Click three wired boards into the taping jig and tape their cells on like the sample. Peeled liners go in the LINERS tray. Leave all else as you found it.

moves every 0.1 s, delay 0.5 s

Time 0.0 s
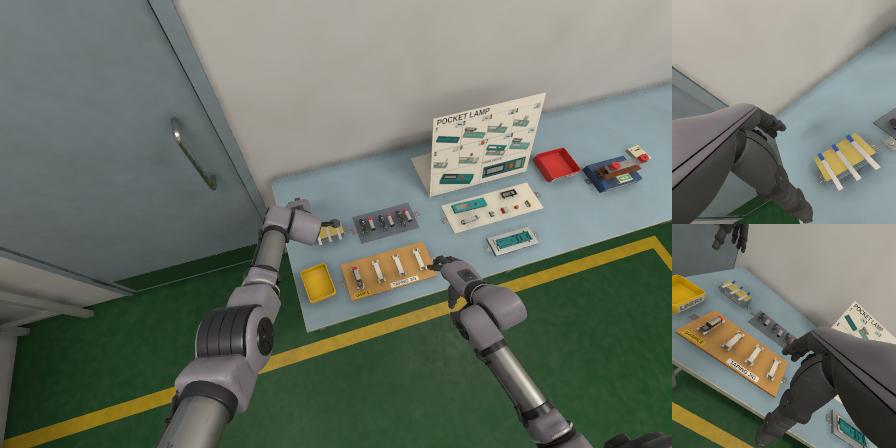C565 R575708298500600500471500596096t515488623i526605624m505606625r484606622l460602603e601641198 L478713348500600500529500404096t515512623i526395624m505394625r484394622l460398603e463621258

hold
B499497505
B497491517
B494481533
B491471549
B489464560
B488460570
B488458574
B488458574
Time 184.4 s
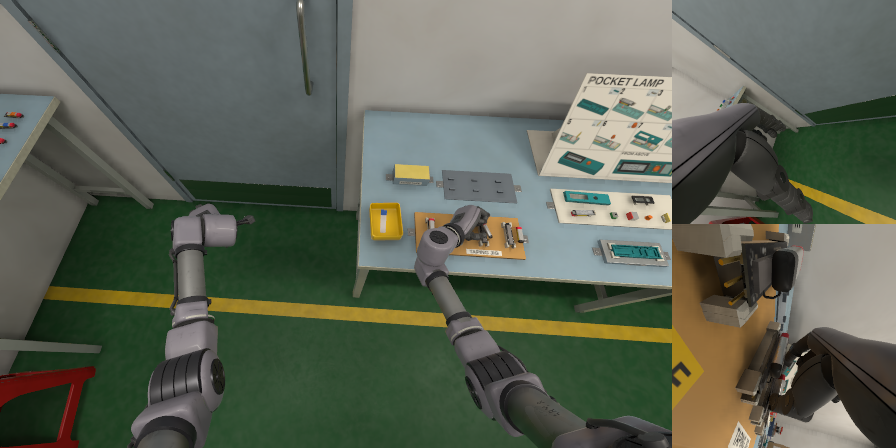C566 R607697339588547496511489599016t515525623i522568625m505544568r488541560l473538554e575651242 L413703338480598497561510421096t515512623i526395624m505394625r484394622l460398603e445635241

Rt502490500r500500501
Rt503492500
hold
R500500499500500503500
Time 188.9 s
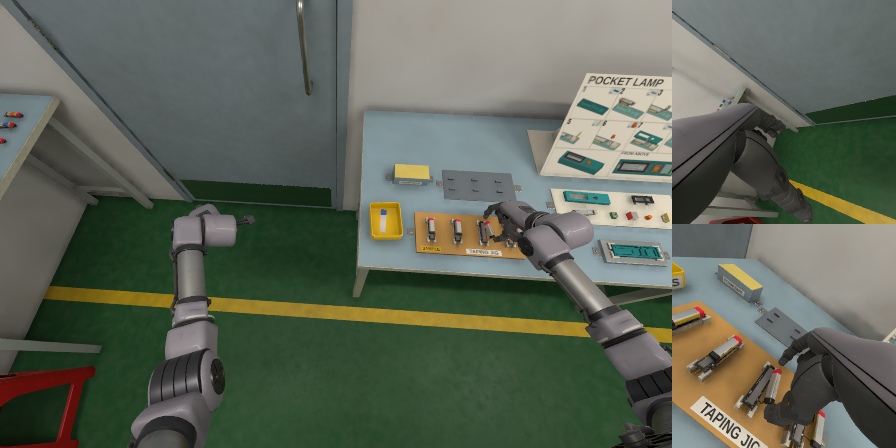C566 R614696339491600498492502600038t515510625i524584626m505544574r489540566l473538559e627626237 L413703338480598497561510421096t515512623i526395624m505394625r484394622l460398603e445635241

hold
Ri500496500
Rt500502500i500495500
Ri499494500
Rt500503500i499494500
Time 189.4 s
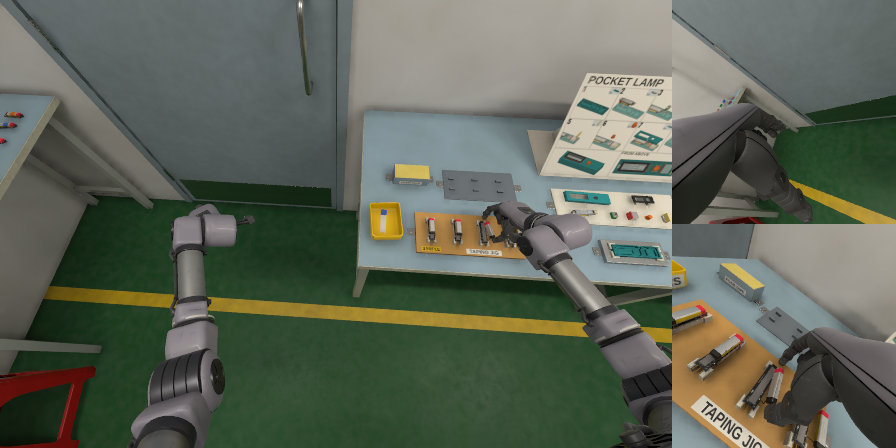C566 R614697339490599498492502600038t515510625i524583626m505544574r489540566l473538559e626627237 L413703338480598497561510421096t515512623i526395624m505394625r484394622l460398603e445635241

Ri499493500
Rt500501499i500497499
Rt500505499i499493498m500500498r500500498l500500498
Ri500494498m500500497r500500497
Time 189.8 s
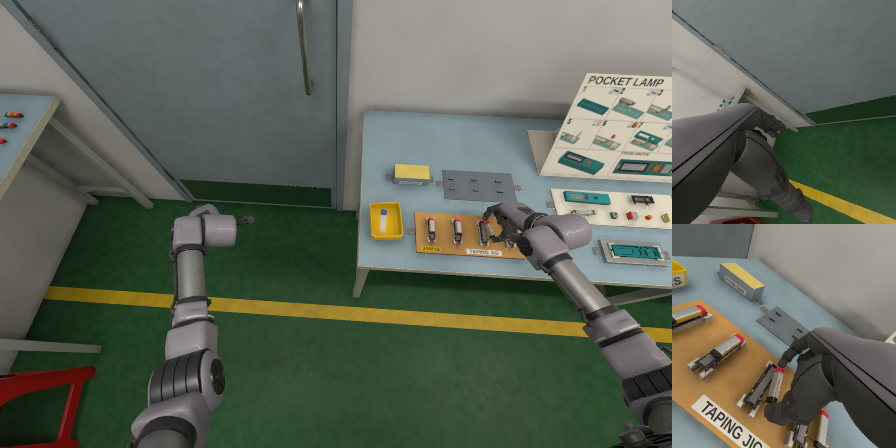C566 R614697339490599498492502600034t515512625i523578626m505544574r489540566l473538559e627627237 L413703338480598497561510421096t515512623i526395624m505394625r484394622l460398603e445635241

Rt501507500i500493499m500500497l500500497
Rm500500497r500500497
Rm500500497r500500497l500500498
Rm500500497l500500498
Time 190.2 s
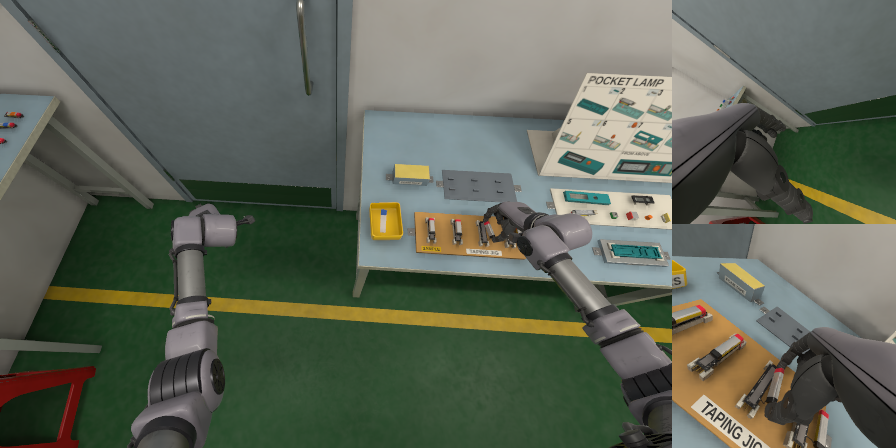C566 R614697339490599498492502600032t515512625i523574626m505544574r489540566l473538559e627627237 L413703338480598497561510421096t515512623i526395624m505394625r484394622l460398603e445635241

hold
R500499500500502499500m500500498r500501498l500501498
R500499500500504498500
R500499499500506497500
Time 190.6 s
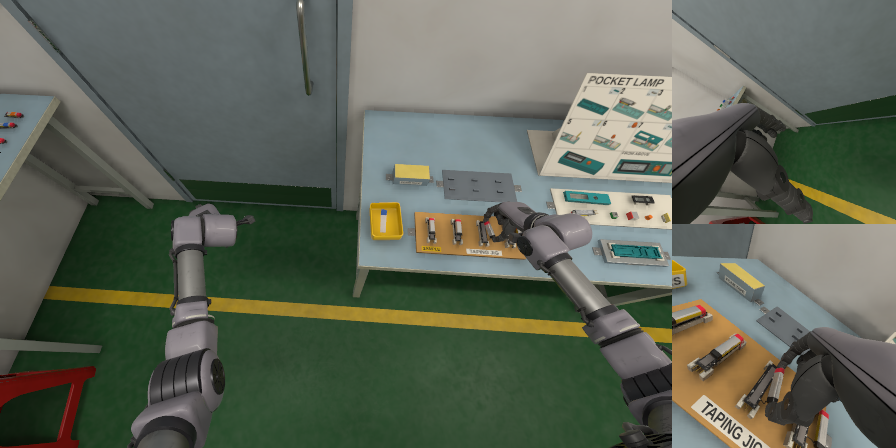C566 R614697339490599498492502600031t515513624i523573626m505544571r489540563l473538557e626627237 L413703338480598497561510421096t515512623i526395624m505394625r484394622l460398603e445635241

R500499499500507497500
R499499499500507497500
R499500500501507497500
R499500500501507497500
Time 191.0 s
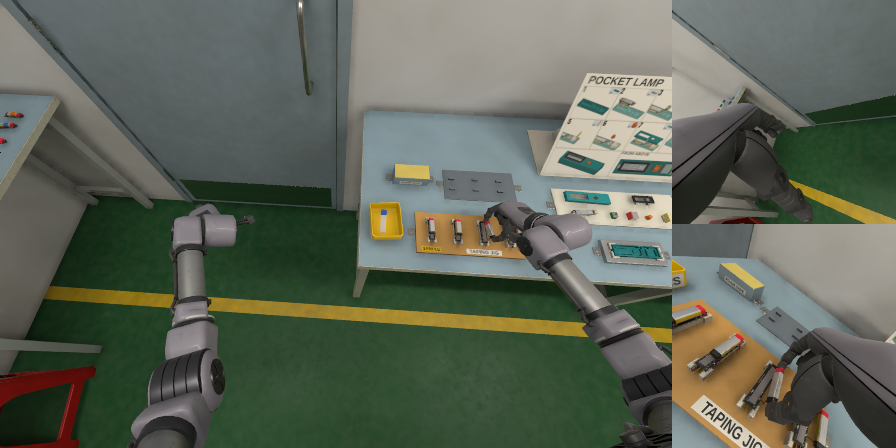C566 R614697339490600498493502600031t515513625i523573626m505544567r489540560l473538554e626627237 L413703338480598497561510421096t515512623i526395624m505394625r484394622l460398603e445635241

R499499500500507497500
R499499500500507497500
R499499500501507497500
R499500500501506495500
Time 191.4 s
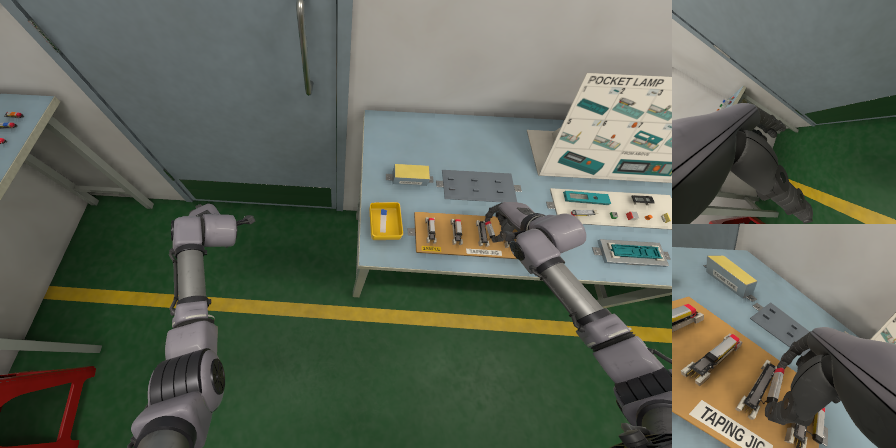C566 R614696339494600498502502600031t515513625i523573626m505544567r488541559l473538554e624629236 L413703338480598497561510421096t515512623i526395624m505394625r484394622l460398603e445635241

R498500500500503492500
R496500500499501489500
R494500501499500485500
R493501501499500482500
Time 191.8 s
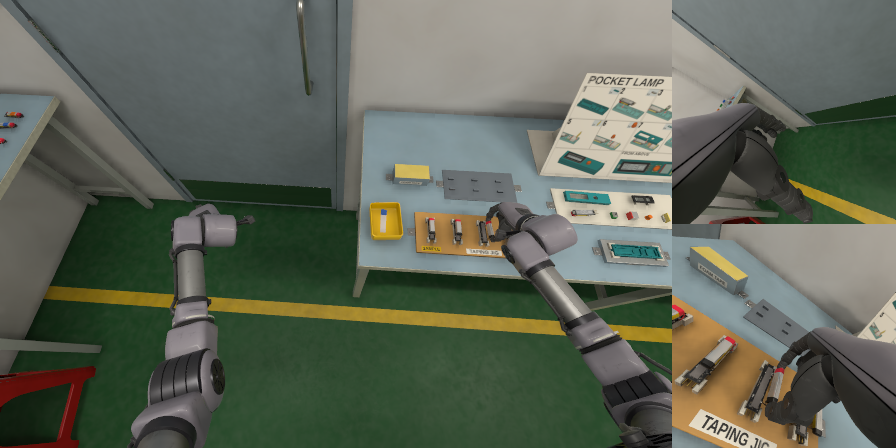C566 R614696339498600499512501599031t515513625i523573626m505544567r488541559l473538554e621632235 L413703338480598497561510421096t515512623i526395624m505394625r484394622l460398603e445635241

R493501501499500481500
R494501500498500481500
R494501500498500481500
R493501500499500480500
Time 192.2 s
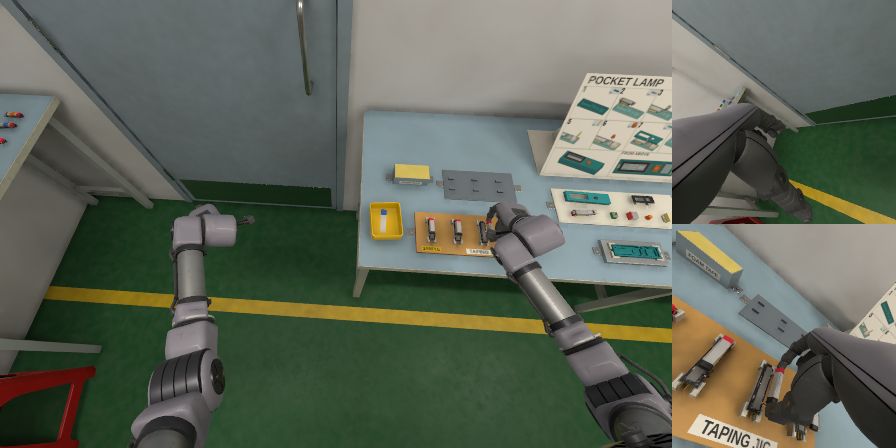C566 R614696339509600500517499599031t515513625i523573626m505544567r488541559l473538554e616636234 L413703338480598497561510421096t515512623i526395624m505394625r484394622l460398603e445635241

R493501500499500480500
R493502500499500481500
R494502501499500481500
R495502501499500481500
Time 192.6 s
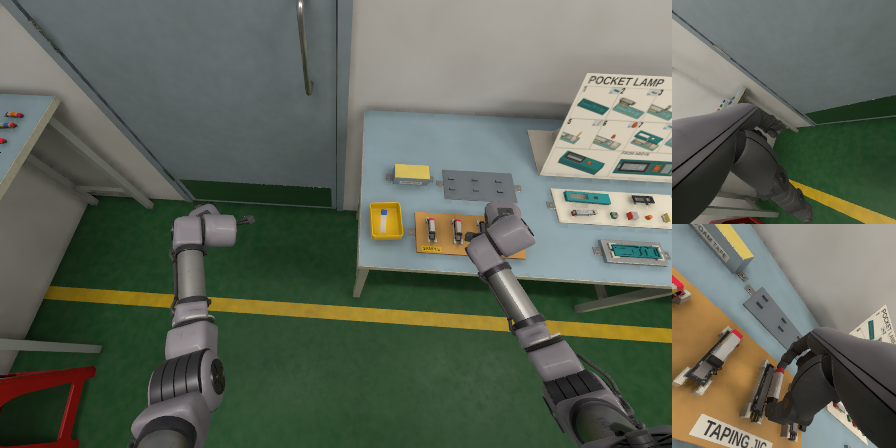C566 R612696339534594498516496599031t515513625i523573626m505544567r488541559l473538554e603644235 L413703338480598497561510421096t515512623i526395624m505394625r484394622l460398603e445635241

R494502501499500482500
R495502500499500484500
R496501500499500487500
R498501500499500489500
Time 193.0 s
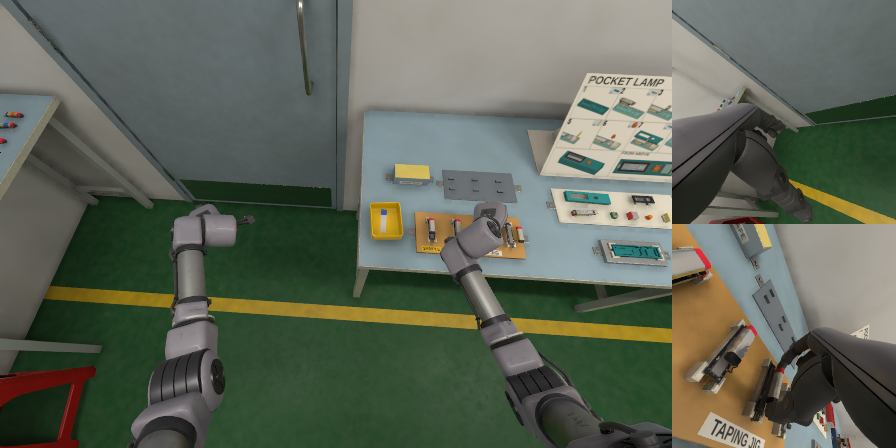C566 R610696339558581497515493599031t515513625i523573626m505544567r488541559l473538554e590649236 L413703338480598497561510421096t515512623i526395624m505394625r484394622l460398603e445635241

R498502500500500491500
R499503500500500492500
R499502501500499493500
R499502501499499494500
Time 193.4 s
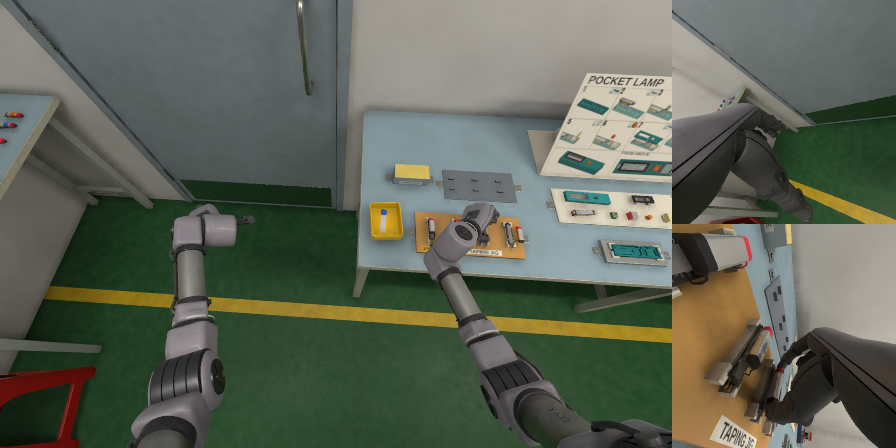C566 R609696339577564496513491599031t515513625i523573626m505544567r488541559l473538554e581651238 L413703338480598497561510421096t515512623i526395624m505394625r484394622l460398603e445635241

R499502500499500496500
R500501500500500498500
hold
hold
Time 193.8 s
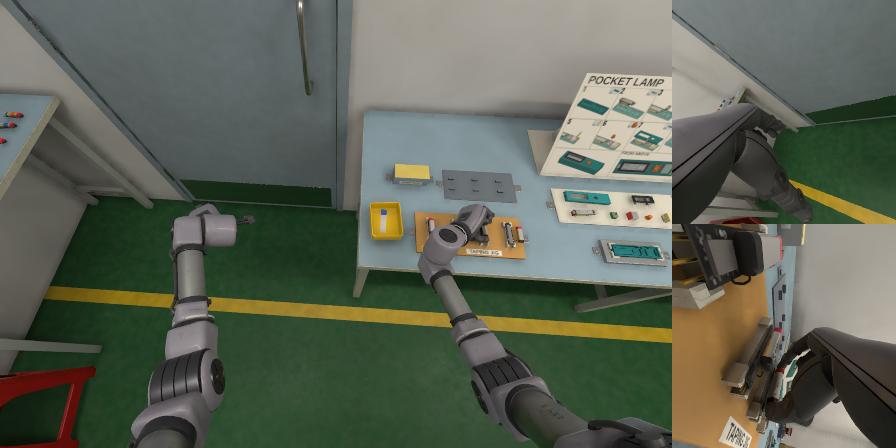C566 R608696339585553496512489599031t515513625i523573626m505544567r488541559l473538554e578651240 L413703338480598497561510421096t515512623i526395624m505394625r484394622l460398603e445635241

hold
Rt501505499i499495499
Rt501502500i500498500
Rt500499500i500501500
